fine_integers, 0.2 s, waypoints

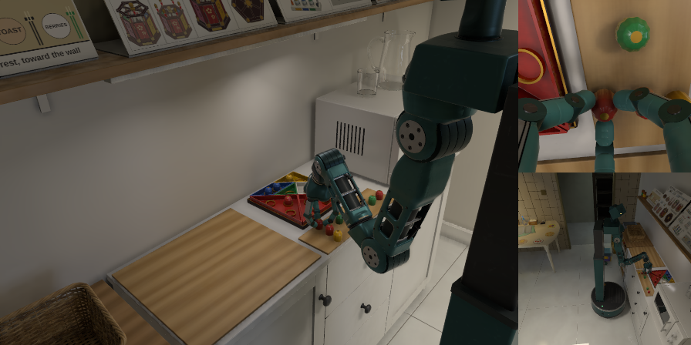R 438 -75 836, 0 0 -100, -88 47 0, 22, tips 0 -19 152, 16 9 152, -18 10 152. Base. Camera -306 685 1568, 71 -52 -47, -60 -80 -4
43766,-7474,83612,16146,-26908,-52,2180,0,-1892,15198,1598,922,15243,-1752,1012,15188,0,0,0

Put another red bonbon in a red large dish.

43769,-7471,83594,16171,-26948,18,579,0,-1092,14798,630,341,14690,-783,429,14741,-6,-1,9
